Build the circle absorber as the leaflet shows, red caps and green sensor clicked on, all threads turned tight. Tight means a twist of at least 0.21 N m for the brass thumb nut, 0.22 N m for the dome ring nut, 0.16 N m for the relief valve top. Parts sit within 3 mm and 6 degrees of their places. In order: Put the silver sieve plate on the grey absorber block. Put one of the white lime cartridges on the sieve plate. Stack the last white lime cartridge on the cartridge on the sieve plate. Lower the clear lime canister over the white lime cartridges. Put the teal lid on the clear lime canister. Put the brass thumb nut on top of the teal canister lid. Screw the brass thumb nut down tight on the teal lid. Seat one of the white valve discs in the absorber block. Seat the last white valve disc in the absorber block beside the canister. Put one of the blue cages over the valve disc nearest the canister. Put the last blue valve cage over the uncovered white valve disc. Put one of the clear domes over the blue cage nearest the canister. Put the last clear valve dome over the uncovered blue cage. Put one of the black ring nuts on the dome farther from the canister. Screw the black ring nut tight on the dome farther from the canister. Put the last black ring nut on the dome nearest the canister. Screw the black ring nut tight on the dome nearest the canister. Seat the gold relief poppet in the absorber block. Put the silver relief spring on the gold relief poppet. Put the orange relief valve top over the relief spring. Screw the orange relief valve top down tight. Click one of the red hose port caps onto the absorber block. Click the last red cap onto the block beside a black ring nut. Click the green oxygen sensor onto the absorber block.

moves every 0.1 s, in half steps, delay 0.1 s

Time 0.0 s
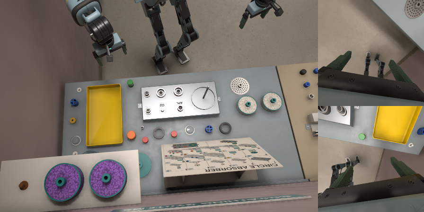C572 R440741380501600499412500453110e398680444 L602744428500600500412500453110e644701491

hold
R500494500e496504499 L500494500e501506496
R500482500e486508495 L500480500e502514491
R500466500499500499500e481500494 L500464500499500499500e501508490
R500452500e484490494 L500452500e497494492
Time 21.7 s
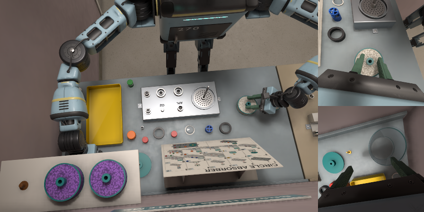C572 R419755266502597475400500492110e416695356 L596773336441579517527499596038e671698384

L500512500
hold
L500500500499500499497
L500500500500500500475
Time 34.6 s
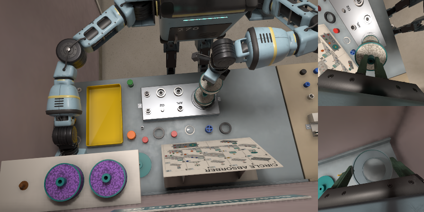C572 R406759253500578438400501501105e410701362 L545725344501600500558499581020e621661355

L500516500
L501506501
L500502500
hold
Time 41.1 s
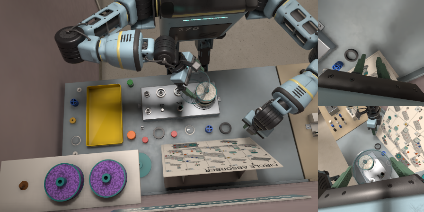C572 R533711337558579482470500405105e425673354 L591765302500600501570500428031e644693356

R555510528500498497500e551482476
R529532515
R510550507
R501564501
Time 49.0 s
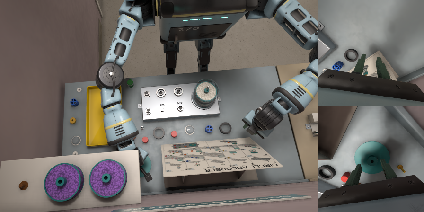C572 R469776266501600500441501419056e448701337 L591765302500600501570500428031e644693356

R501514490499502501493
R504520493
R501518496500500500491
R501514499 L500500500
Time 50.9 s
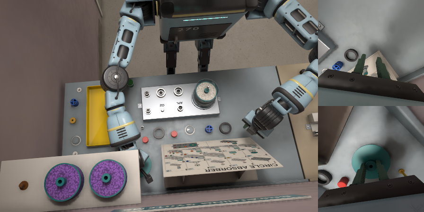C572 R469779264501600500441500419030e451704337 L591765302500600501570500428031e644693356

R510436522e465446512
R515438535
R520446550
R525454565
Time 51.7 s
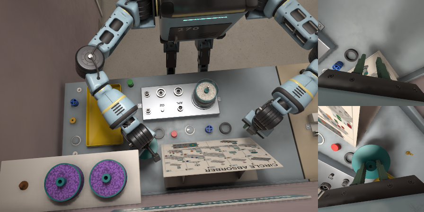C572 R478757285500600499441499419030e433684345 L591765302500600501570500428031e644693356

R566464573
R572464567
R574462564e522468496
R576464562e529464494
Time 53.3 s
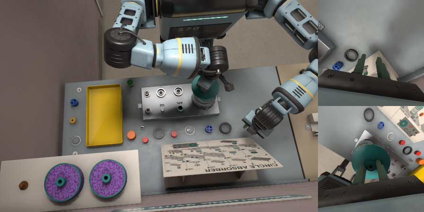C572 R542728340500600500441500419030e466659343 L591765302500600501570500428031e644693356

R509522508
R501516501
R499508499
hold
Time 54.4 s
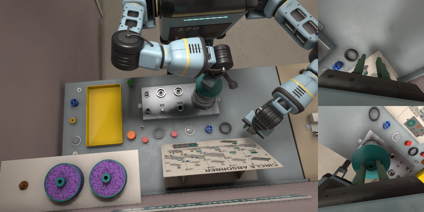C572 R545732343501600500441500419030e470661342 L591765302500600501570500428031e644693356

R500510500e504498501
R500510500
R500510500
R500508500
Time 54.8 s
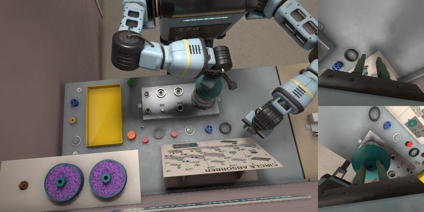C572 R545735343501600500442500419030e470661342 L591765302500600501570500428031e644693356

R500510500
R500510500
R500510500
R500510500
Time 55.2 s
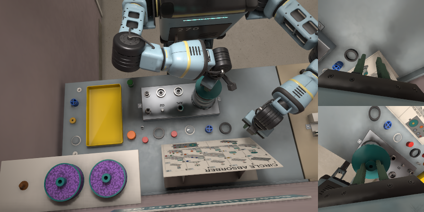C572 R545737343501600500442500419030e470662341 L591765302500600501570500428031e644693356

R500508500
R500508500
R500510500
R501510501
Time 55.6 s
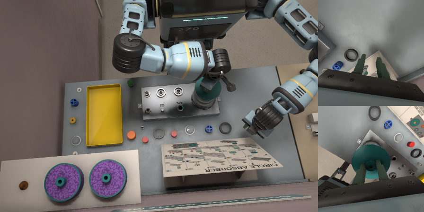C572 R545739343501600500441500419030e471663341 L591765302500600501570500428031e644693356

R501510501
R500510500
R500510500
R500510500
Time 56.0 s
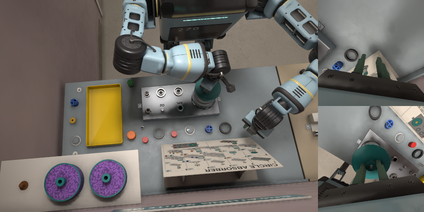C572 R546741343501600500442500419030e471664340 L591765302500600501570500428031e644693356

R500510500
R500506500
R500502500
hold
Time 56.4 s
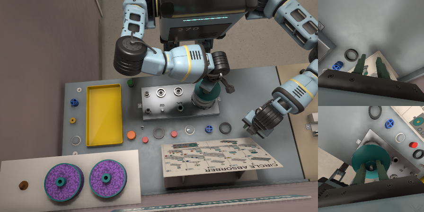C572 R545743343501600500442500419030e471665340 L591765302500600501570500428031e644693356

hold
R500502500500500500512
hold
hold
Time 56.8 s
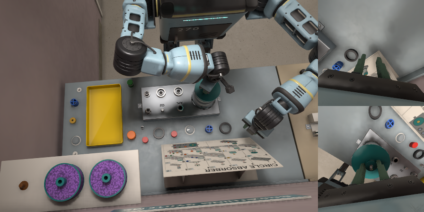C572 R545743343501600500441501419040e471666340 L591765302500600501570500428031e644693356

hold
R500490500
R499472499
R491456498e486474512
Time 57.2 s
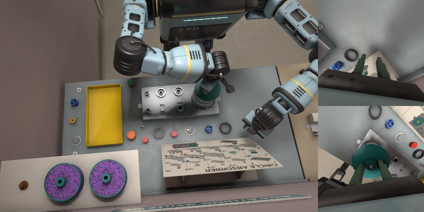C572 R545742343501600500441501419042e471665340 L591765302500600501570500428031e644693356

R479450497
R463458494
R446476492
R430492488
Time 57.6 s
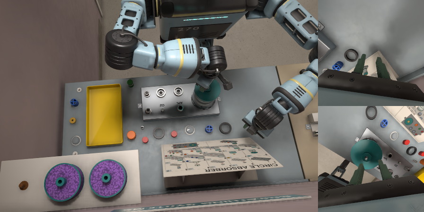C572 R539732342501600500442500419042e465661342 L591765302500600501570500428031e644693356

R417506488501500501500e422504516
R407518487502500504503e419510519
R403524485503500505500e418520520
R401528484503500505500e421526523
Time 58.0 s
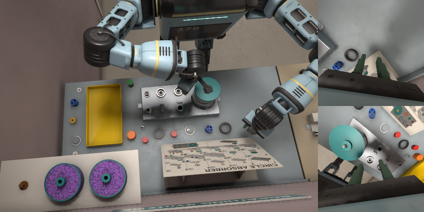C572 R521734339500600500442500419045e448662346 L591765302500600501570500428031e644693356

R401528484503500505500e421526528
R400528486503500505500e421526534
R400528486503500505500e423530538
R401526484503500505503e431528541
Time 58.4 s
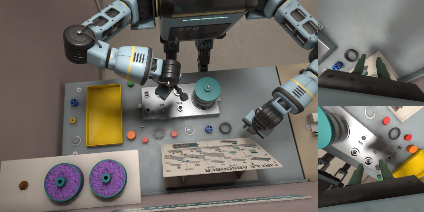C572 R498740336497600503441500419045e430668352 L591765302500600501570500428031e644693356

R402530487505500507500e436532542
R403526485503500505500e440528546
R400528486503500505500e444532547
R401526484503500505500e449528548
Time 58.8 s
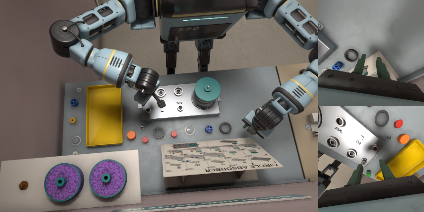C572 R477747333493600506442501419048e415675362 L591765302500600501570500428031e644693356

R400530486505502507500e456530546
R401528484503502505504e460526545
R403528485503500505500e464534546
R402526487502500507500e467542543 Le500504500
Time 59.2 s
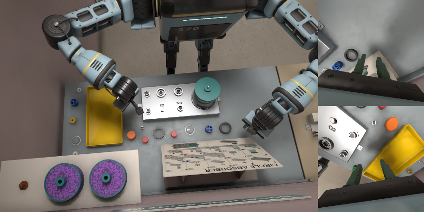C572 R454753329490599509441501419052e404681372 L591765302500600501570500428031e644693356

R400526486503500508500
R401526484503500505500
R402530487503500505500
R401526484503500505503
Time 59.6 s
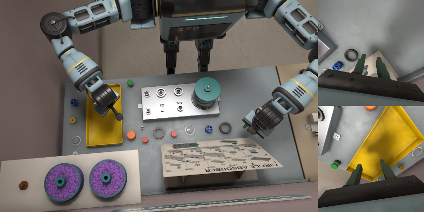C572 R432759326485598511441501419052e398689381 L591765302500600501570500428031e644693356

R401526484503500505500
R403528485503500505500
R403528485503500505500
R403528485502500504500
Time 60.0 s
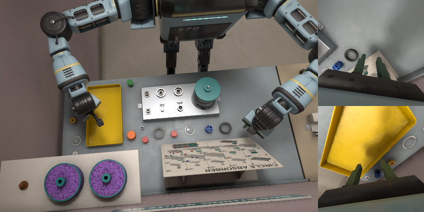C572 R410765323482597514441501419055e396693386 L591765302500600501570500428031e644693356

R406530485
R416532486500500503500
R433532488
R454530491
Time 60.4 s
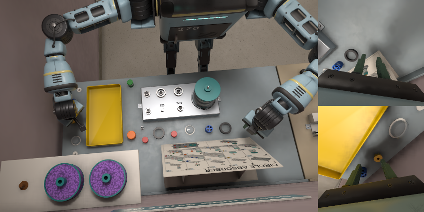C572 R390772320480597515441500419055e396695385 L591765302500600501570500428031e644693356

R473528494
R489520498
hold
hold
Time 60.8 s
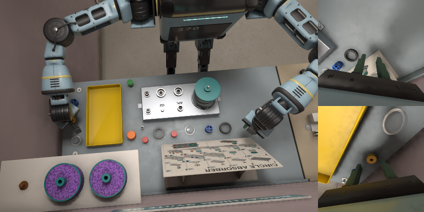C572 R385777319480597515441500419055e397696383 L591765302500600501570500428031e644693356

hold
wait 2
R500512494500498500495
R502522489500498500490
R502522491
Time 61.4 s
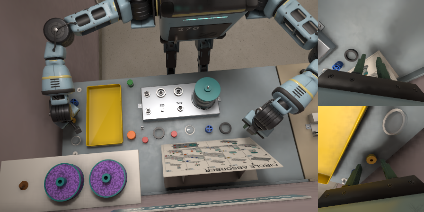C572 R385778319480597515441500419054e397697382 L591765302500600501570500428031e644693356

R501516496
R500508500
hold
R500500500500500500476
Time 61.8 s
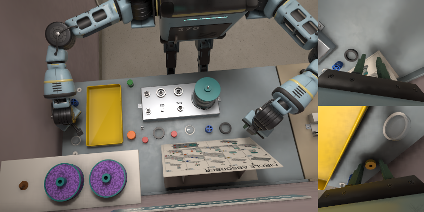C572 R386782318479597515442500419045e398698380 L591765302500600501570500428031e644693356

R500500500
hold
hold
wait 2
R504482501
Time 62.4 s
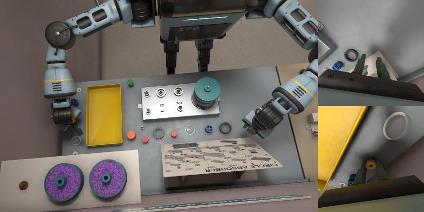C572 R386782318479597515442500419027e398698380 L591765302500600501570500428031e644693356

R511464502
R533452505500498500500
R559452510500494500500
R579454511500482500500
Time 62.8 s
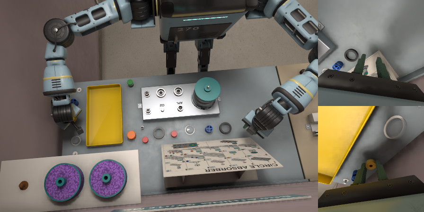C572 R389775318479597514442500418027e397696383 L591765302500600501570500428031e644693356

R591460515500470500500
R597466515500456500500
R597468512501442499500e500488500
R593472511501434499500e500488500
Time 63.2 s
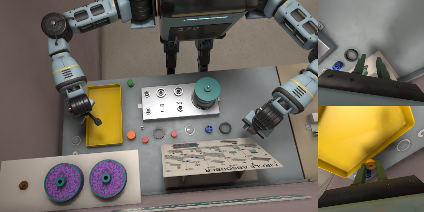C572 R408766321476597509462499407027e396695387 L591765302500600501570500428031e644693356

R588474512500430500500e503490497 Le499492499
R587474511500428500500
R587474511501428499500
R588474509501430499500
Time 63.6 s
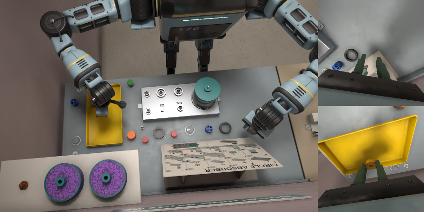C572 R429760324475597495514499401027e396692386 L591765302500600500570500428031e644692356

R588474509500430500500
R590474511500428500500
R588474512500428500500e517478472
R590474514500430500500e517474469
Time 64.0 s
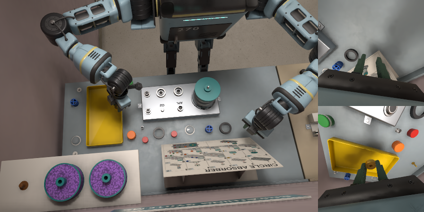C572 R448754326480597483564499423027e398690381 L591765302500600501570500428031e644692356

R590474514501430499500e522478466
R590476514501430499500e524480465
R591472512499428499500e526472465
R590476514500428500500
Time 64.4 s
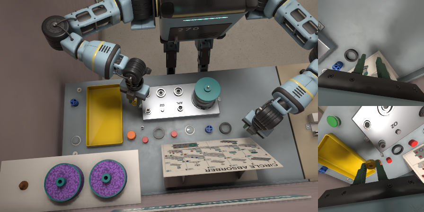C572 R468748329492596475595499468027e403685374 L591764302500600500570500428031e644692356

R590474514500430500500
R591474515501430499500
R590474516501428499500
R590474516500428500500e546474458
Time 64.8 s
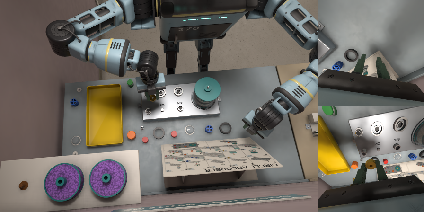C572 R488743332506596474598500522027e411679364 L591765302500600501570500428031e643692356

R589474518499428499500e552474460
R590472519499428499500e554478460
R592472518500430500500e560482457
R596474519501434499500e571480456
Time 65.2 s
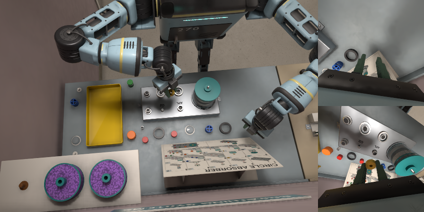C572 R508737336519596481571500570027e422674355 L591765302500600501570500428031e644692356

R600472520501442499500
R600472520499454499500
R597476520499468499500
R586488515500484500500e586486473
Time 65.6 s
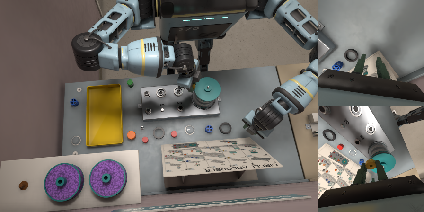C572 R530731341525596491534500594027e440670345 L591765302500600501570500428031e644692356

R567500512500494500500e570488482
R540512506
R514522502
R501516501
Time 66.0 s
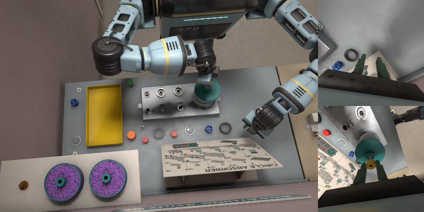C572 R545730343526596493527500596027e455668341 L591765302500600501570500428031e643692356

R499508501
hold
hold
hold
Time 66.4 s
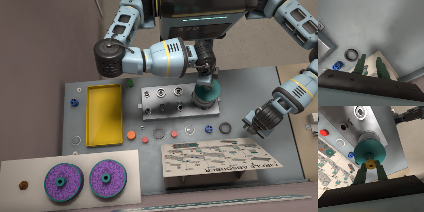C572 R546733344526596492527500596027e455669340 L591765302500600501570500428031e643692356

R499500499
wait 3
R501500499
R501502499
R501506499
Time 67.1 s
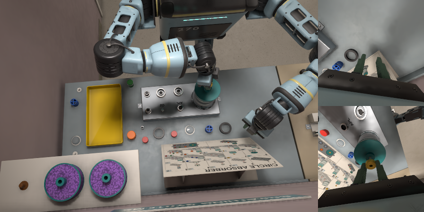C572 R545733343526596492527500596027e455670340 L591765302500600501570500428031e644692356

R503506497
R503506497
R501508501
R501510501
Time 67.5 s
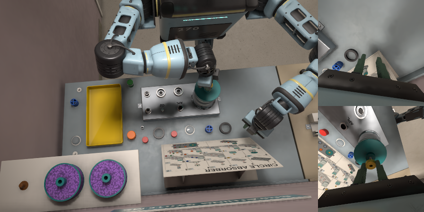C572 R546734343526596493527500596027e456670340 L591765302500600501570500428031e644692356

R500510500
R499512499
R500512500
R500508500
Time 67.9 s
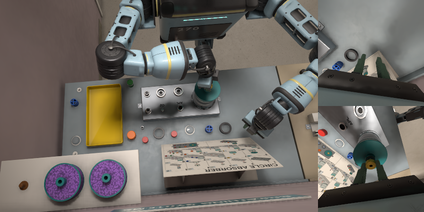C572 R546737343526596493527500596027e456672339 L591765302500600501570500428031e644692356

hold
hold
hold
R500500500500500500511
hold
